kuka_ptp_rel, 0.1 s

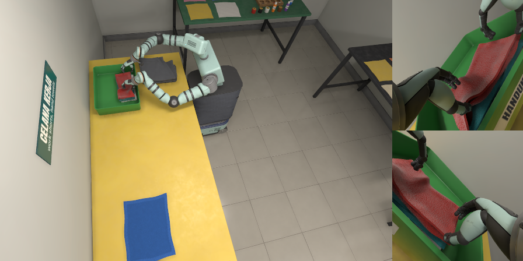R joints 100 48 -55 83 76 -88 81, 733 -103 88, 16 6 -99, 99 4 16, 45, tips 13 11 104, 18 68 106, 3 68 105. L joints 90 31 -27 74 67 -95 51, 747 72 90, 16 -5 -99, -93 32 -16, 46, tips 12 -10 105, 18 -69 105, 3 -68 105. Torso joints 84. Base. Camera 672 1310 1532, -20 -46 -87, -96 26 9

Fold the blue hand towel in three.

L: PTP_REL {A1 -0.03, A2 0.08, A3 0.04, A4 0.11, A5 0.08, A6 -0.09, A7 0.03}
L: GRIP(46.2)
